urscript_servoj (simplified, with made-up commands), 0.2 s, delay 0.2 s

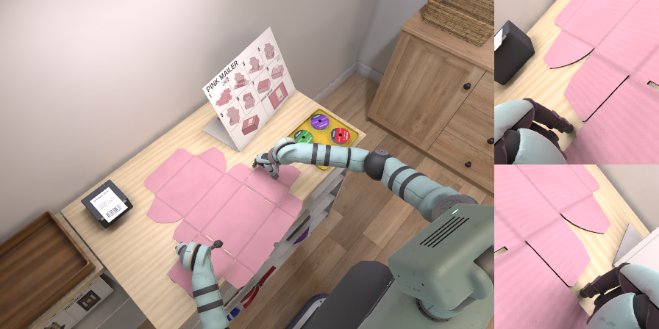R joints 56 35 -47 67 63 -70 50, 622 -196 13, -11 -1 -99, 99 12 -11, 61, tips 13 -11 103, 12 89 104, 5 37 63. L joints 38 26 -21 84 47 -93 62, 572 218 13, -11 -2 -99, -99 -12 11, 61, tips 13 11 103, 12 -89 104, 6 -36 63. Torso joints 272. Base. Camera 179 330 1131, 39 -38 -84, -72 -69 -2
right: servoj([0.9692, 0.6176, -0.8248, 1.1629, 1.1007, -1.2197, 0.8736])
right: rq_move(63)
right: set_thumb([0.013, -0.011, 0.103])
right: set_index([0.012, 0.089, 0.104])
right: set_middle([0.005, 0.037, 0.063])
left: servoj([0.6579, 0.4605, -0.3731, 1.4654, 0.8221, -1.6278, 1.0880])
left: rq_move(63)
left: set_thumb([0.013, 0.011, 0.103])
left: set_index([0.012, -0.089, 0.104])
left: set_middle([0.006, -0.036, 0.063])
set_torso([0.272])
set_base([0.000, 0.000, 0.0000])

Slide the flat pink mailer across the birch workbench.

right: servoj([0.9487, 0.6306, -0.8299, 1.2412, 1.0960, -1.2707, 0.9421])
right: rq_move(65)
right: set_thumb([0.013, -0.010, 0.103])
right: set_index([0.014, 0.089, 0.104])
right: set_middle([0.005, 0.036, 0.062])
left: servoj([0.6420, 0.4415, -0.3784, 1.5057, 0.8258, -1.6827, 1.1300])
left: rq_move(62)
left: set_thumb([0.013, 0.010, 0.103])
left: set_index([0.013, -0.090, 0.104])
set_base([0.000, 0.000, 0.0001])
